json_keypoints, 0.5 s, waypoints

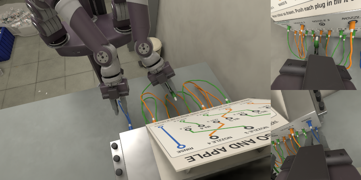R 560 65 1099, 57 1 -82, -16 -98 -12, 25. L 534 288 1098, 57 40 -72, 0 -87 -49, 14. Base. Camera 777 87 1625, -48 9 -87, 25 97 -4
{"right": {"points": [491.0, 63.9, 1197.6, 563.4, 87.0, 1102.1, 556.4, 42.7, 1096.6]}, "left": {"points": [466.1, 240.2, 1184.7, 534.1, 273.4, 1089.9, 534.1, 303.3, 1106.6]}, "base": [0.0, 0.0, 0.000]}

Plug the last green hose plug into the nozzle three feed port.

{"right": {"points": [459.9, -18.8, 1199.1, 532.5, -15.8, 1100.9, 519.7, -59.2, 1100.5]}, "left": {"points": [511.1, 245.7, 1141.7, 579.8, 284.5, 1050.6, 579.8, 302.0, 1060.3]}}
